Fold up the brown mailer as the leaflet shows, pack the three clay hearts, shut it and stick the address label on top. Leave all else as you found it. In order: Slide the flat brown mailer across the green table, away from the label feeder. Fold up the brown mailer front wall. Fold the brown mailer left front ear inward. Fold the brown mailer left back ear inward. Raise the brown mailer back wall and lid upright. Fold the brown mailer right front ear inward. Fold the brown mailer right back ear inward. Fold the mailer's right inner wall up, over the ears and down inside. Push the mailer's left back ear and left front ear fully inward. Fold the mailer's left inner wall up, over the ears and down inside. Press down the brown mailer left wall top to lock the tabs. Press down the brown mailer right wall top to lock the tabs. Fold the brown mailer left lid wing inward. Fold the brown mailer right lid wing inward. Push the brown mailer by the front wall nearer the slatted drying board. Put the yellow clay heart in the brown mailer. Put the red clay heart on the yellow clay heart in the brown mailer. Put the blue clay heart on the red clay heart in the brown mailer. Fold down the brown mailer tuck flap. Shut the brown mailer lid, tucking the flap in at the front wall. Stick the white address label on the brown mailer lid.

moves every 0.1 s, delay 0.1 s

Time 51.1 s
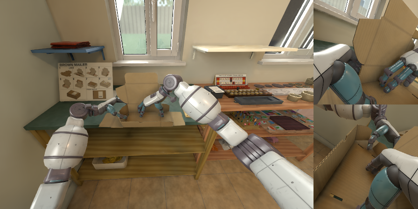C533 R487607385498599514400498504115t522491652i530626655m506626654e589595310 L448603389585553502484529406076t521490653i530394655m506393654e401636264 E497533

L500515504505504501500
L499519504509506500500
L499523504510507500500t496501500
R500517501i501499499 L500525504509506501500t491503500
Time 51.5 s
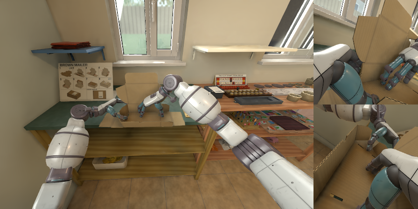C533 R487607385498599515400498504115t522491652i529626655m505626655e589596310 L447606390585553502478539411073t534486653i530393655m506393654e402636265 E497533

R501508500497502496500i501499499 L502522504t487505500
R502496499i501499499 Lt480508501
R504482499498502496500t502502500i501502498 Lt477510501i500507500
R509465499499502498500t497497501i501506497m501499500 Lt473511500
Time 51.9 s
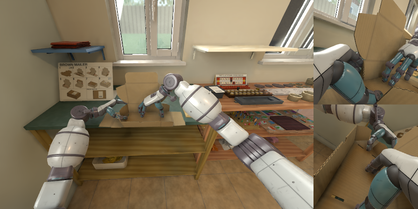C533 R489604383501599513400500507110t526495653i530620656m507629656e590593310 L446607390585553500475541412071t541484653i530392655m506393654e402636265 E497533

R518452497498503500500t496495500i500506498m499498499 L505516501503500501500t470512499
R526455494496507504500 Lt467513499i499508499
R531471490492515509500m499499499e531498487 Lt465514498
R533488487489521513500t499500500 Lt462514498
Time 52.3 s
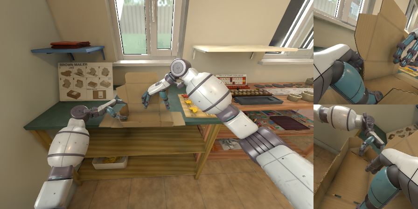C533 R500585379494600506403493522114t522490653i530621656m506626655e597588310 L447606390585552500475541412071t539485653i529394654m506393654e402635266 E497533

R533495486488524515500 Lt460515497
R525498489490520513500 Lt459516496i501506500
R513501495494511507500 Lt459516495
Lt458517494i502505501
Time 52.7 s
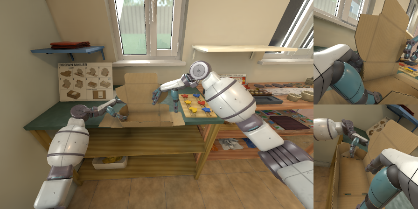C533 R507583374480598498412483544114t521490653i530621656m506626655e609595300 L446606390585553499475540412071t537486653i529396654m506393654e401635266 E497533

Lt460518494i502504501
Lt459519494i502503501
Lt474509499i501502500
Lt482506500m500501500
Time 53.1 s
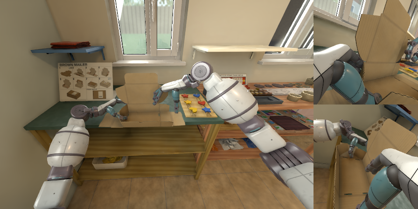C533 R507583374480598498412483544114t521490653i530621656m506626655e609595300 L447606390585552500476539411072t537487653i529396655m506393654e402635266 E497533

R499504504 Lt485498501i500506500m500503500
R499505505 Lt484493500i500512499m500505499
Lt483497501i500511500
Lt481497500i500512499m500505500
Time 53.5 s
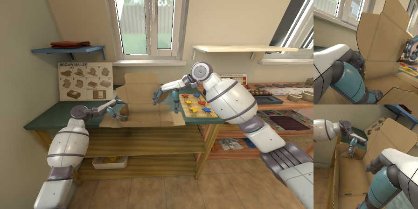C533 R507584375481598498412484544114t521490653i530621656m506626655e609595300 L446607390585553500475541412066t541483653i530395655m506398654e402636265 E497533

R500502503 Lt481500501i500510500m500502501
Lt480502501i500509500
R500503502499501501500t500502501m500499500 Lt480504500i500508500m500499500
R503504499496508506500t500506501i500502499m500495500 L505516502501499501500t480505500i500507500
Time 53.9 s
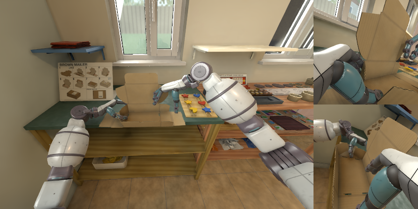C533 R507584375480598497412483545113t521490653i530621656m506626655e609595300 L446607390585553500474541413065t542483653i530395655m506400654e402635265 E497533

R507506496492517511500t500509500i500499498m500492500 L505517502498499501500
R509508494489523514500t500510500i500496498m500490500 L505517502496499501500t480506501i500506500m500499500
R509508494488524515500i500496498m500490500 L505517502496499501500
R508508494489524516500t500505499i500495499m500490500 L505517501
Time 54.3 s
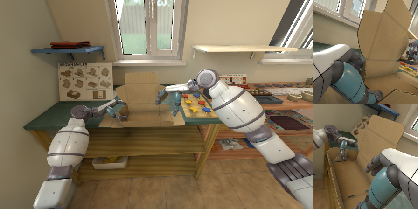C533 R510586371459591492436477573093t522502654i530616655m506613655e615603290 L446608390585552496475534409066t542483652i530395655m506399654e401635266 E497533

R508508493489524515500t500507500i500493500m500489500 L506516500501500502500
R508508492489523515500t500510500i500490500m500489500 L506515500
R508508492489523515500t500510500i500489500m500489500 Lt480507501
R507509492489524515500t500509500i500489500m500495500
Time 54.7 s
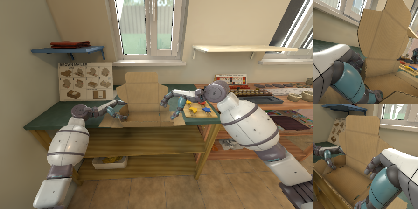C533 R512587368440580495465479591072t522511654i530605654m506601655e621612277 L446608390585552495475533409066t542483652i530394655m506399654e401634266 E497533

R507508491489524515500t500509500i500495500m500495500
R507509491488524515500t500502500i500495500m500496500
R507511491489523515500t500502500i500495500m500497500
R505523492490520512500t500503500
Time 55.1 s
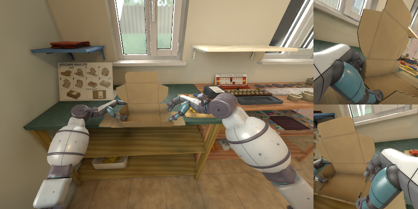C533 R515590364424565507502491600059t522517654i530597655m506596655e620623264 L446608390585552495475533409066t542483652i530394655m506399654e401634266 E497533

R503535493492516509500t500506500m500498500
R501537502495509506500t499500500m500499500
R500530513t500501500i500499500
R499514521i501500500m500501500
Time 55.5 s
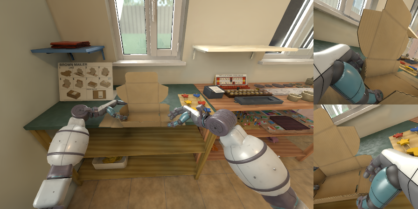C533 R516602365420558514517500599054t521520654i530595655m506594655e616632254 L446608390585552495475533409066t542483652i530394655m506399654e401634266 E497533

R498501524i500501500
R496495524i500501500
R494495524
R489495522
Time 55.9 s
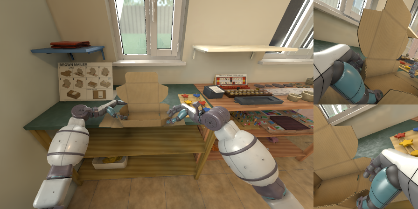C533 R514601374420558513516500599055t521520654i530596655m506595655e612631262 L446608390585552496475533409066t542483652i530394655m506399654e401634266 E497533

R485495520t501502499
R481497516
R478498512
R476501507
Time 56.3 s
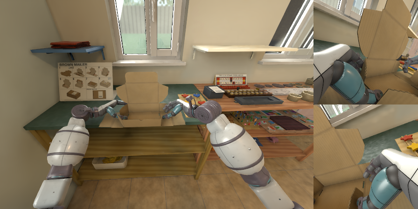C533 R507598380420558513516500599054t520521653i530596655m506595655e605631270 L446608390585552496475533409066t542483652i530394655m506399654e401634266 E497533

R478501503t502501500
R507503498
R539505494t501500500
R559505500500498501500
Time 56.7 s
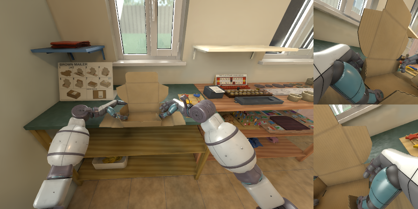C533 R512599378420559514516500599053t522522653i530596655m506595655e607631268 L447608390585552496475533409066t542483652i530394655m506399654e401635266 E497533

R559504510499493501500t500499501
R543506520499484503500t499499501
R526507526499476505500
R513508536499475506500
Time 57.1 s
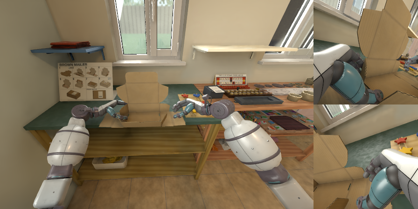C533 R527601384417556496496501600054t521521654i530596655m506595655e619622268 L447608390585552496475533409066t542483652i530394655m506399654e401634266 E497533

R504506543500478505500
R488505536500486503500
R474503523
R469502507
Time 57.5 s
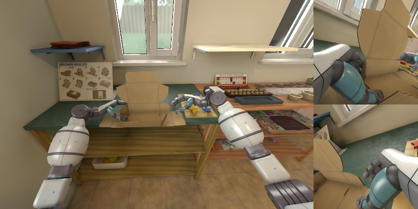C533 R522602397417551478475500597054t521521654i530596655m506595655e608618283 L447608390585552495475533409066t542483652i530394655m506399654e401634266 E497533

R472502495
R484501486500497500500
R495502481500493500500
R500501479500490500500
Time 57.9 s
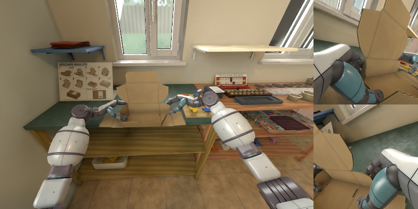C533 R516601390418552474469499595055t521521654i530597655m506595655e607619282 L447608390585552495475533409066t542483652i530394655m506399654e401634266 E497533

R496501479500489500500i500499500
R489501480i500498500
R483502482499499500500i500497500 L503514501
R479502485499506500500
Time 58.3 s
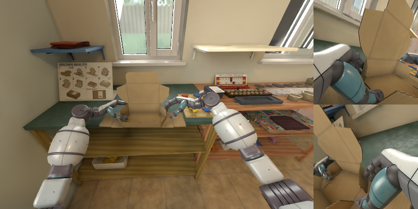C533 R512601382420552469464500593054t521521654i529595655m506595655e607621280 L447608390585552495474533409065t542483652i530395655m506399654e401634266 E497533

R478502489499510500500
R476502492500513500500
R475502495500513500500
R473504499500513499500
